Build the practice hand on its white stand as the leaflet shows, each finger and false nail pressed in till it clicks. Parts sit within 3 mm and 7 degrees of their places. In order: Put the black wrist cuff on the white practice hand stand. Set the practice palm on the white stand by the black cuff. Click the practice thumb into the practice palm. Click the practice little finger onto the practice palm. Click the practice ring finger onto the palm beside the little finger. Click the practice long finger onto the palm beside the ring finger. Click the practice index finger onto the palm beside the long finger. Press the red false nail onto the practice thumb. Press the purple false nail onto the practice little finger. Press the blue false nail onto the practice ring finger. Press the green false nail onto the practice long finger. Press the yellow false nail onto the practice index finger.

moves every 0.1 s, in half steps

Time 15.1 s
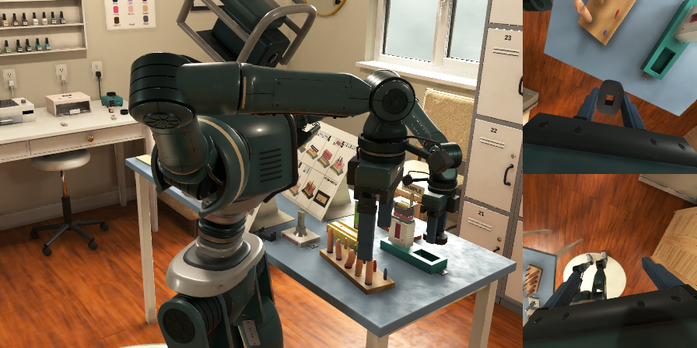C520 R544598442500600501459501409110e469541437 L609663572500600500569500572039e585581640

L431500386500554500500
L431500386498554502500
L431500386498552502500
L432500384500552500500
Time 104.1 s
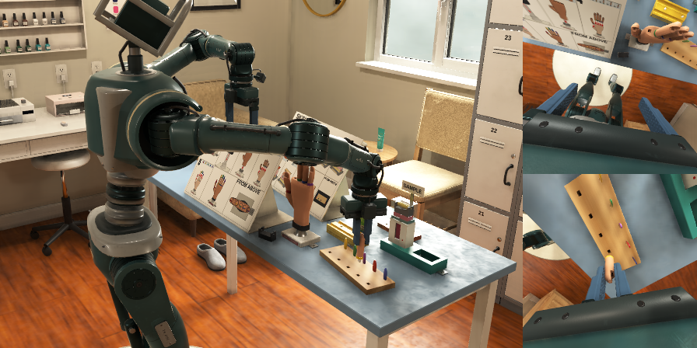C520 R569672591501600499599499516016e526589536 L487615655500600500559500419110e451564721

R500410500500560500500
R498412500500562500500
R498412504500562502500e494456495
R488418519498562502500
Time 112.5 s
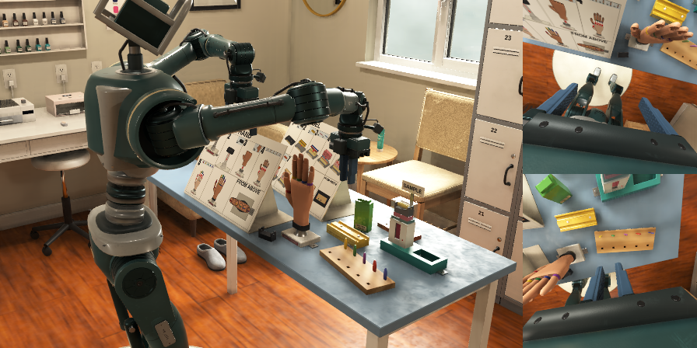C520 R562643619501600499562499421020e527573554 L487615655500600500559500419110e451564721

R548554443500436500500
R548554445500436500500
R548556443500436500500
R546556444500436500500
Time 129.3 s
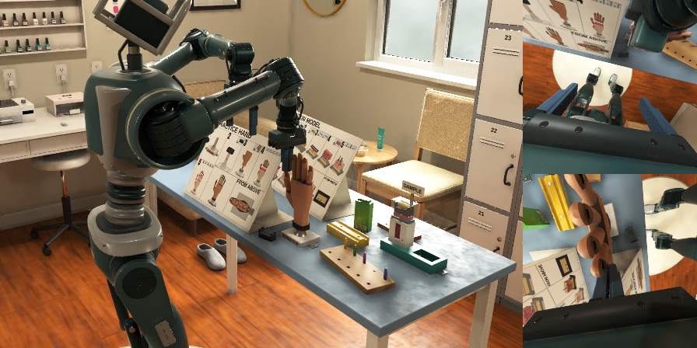C520 R521651669501600502418502443002e514567598 L487615655500600500559500419110e451564721

R502526496
R503526494
R503526494498500502500
hold
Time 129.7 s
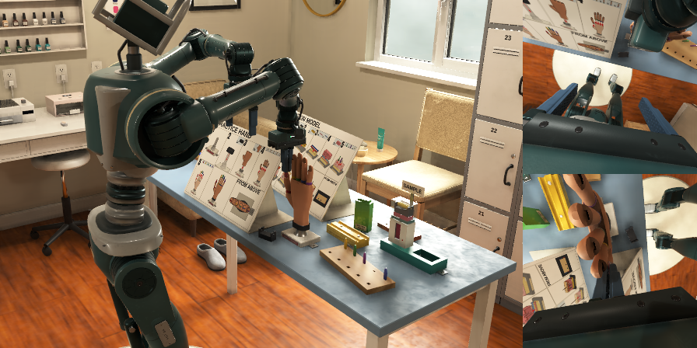C520 R521652669500600503418502443002e515568598 L487615654500600500559500419110e451564721

R503516494
R503506494
R505500494
R504496496
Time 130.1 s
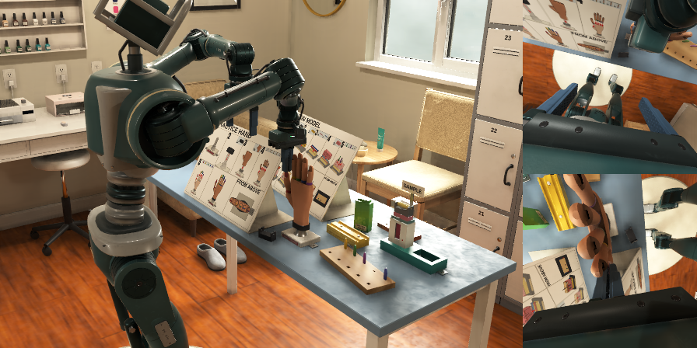C520 R521651668500600502418501443002e515568597 L487616655500600500559500419110e451564721

R502494498
R500494500
hold
hold
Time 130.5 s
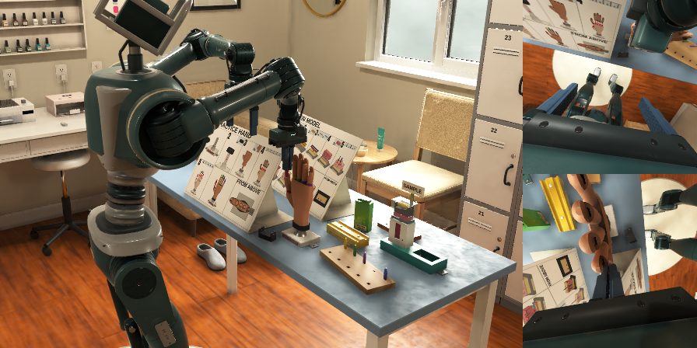C520 R522650668500600502418501443002e515567597 L487615655500600500559500419110e451564721

hold
R500494500
R498490500
R498488500
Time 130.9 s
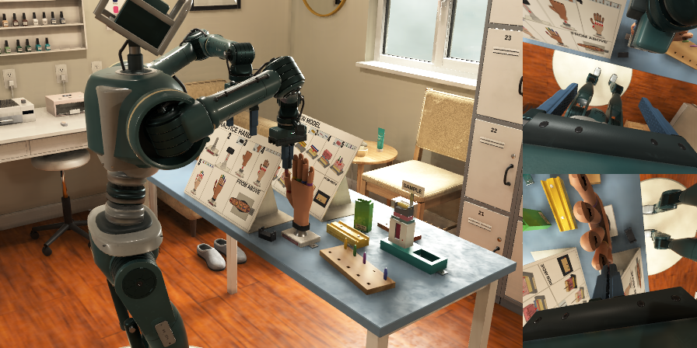C520 R521649668500600502418501443002e515566597 L487615655500600500559500419110e451564721

R500492498
R500500500
R500508500
R500512500
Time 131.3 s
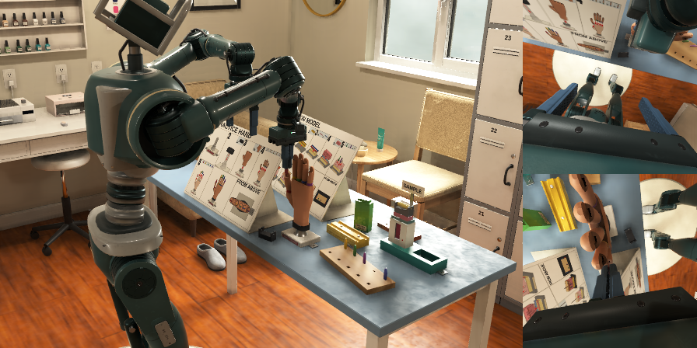C520 R521649668500600502418501443002e515566597 L487615655500600500559500419110e451564721

R500510500
R500510500e497500506
R500512500
R500512500
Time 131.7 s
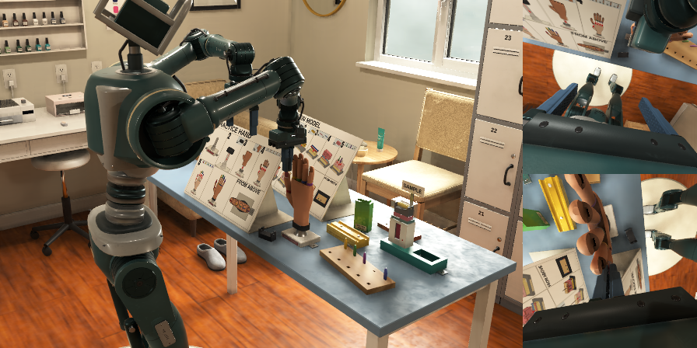C520 R521651668500600502418501443002e514567598 L487615655500600500559500419110e451564721

R500514500
R500516498
R502520496
R502520496
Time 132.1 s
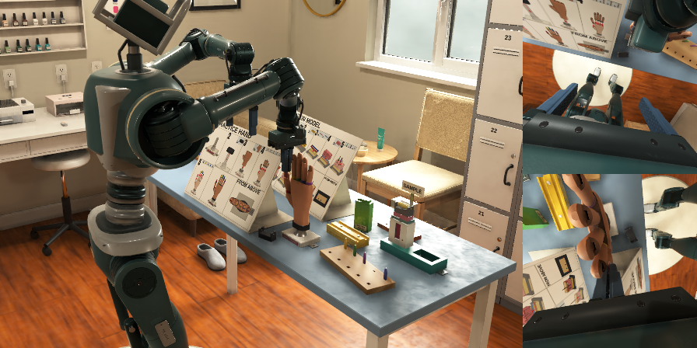C520 R521652669500600503418502443002e515567598 L487615654500600500559500419110e451564721

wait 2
R502522496
R502522498
R500524498
R500526498
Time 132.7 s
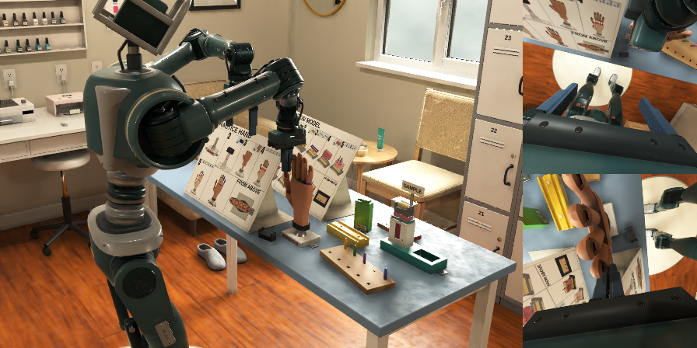C520 R521652669500600503418502443002e514568598 L487615654500600500559500419110e451564721

hold
hold
R502516496
R502508496
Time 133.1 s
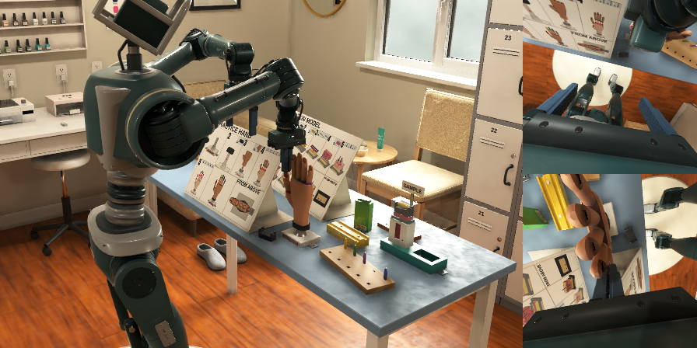C520 R521652669500600503418501443002e514568598 L487615654500600500559500419110e451564721

R502502496
R502498496
R502496496
R502494496
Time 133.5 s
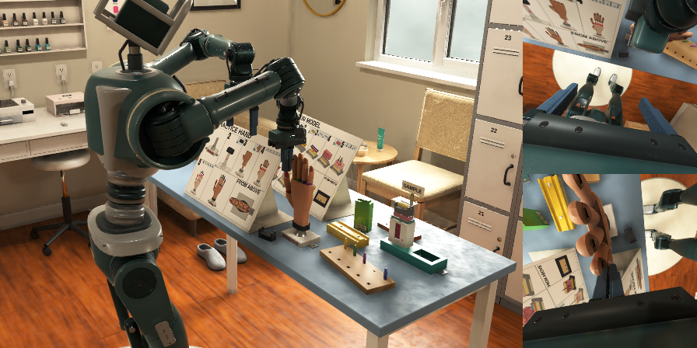C520 R521651668500600502418501443002e515567598 L487615655500600500559500419110e451564721

hold
hold
hold
R500492500
R500486500
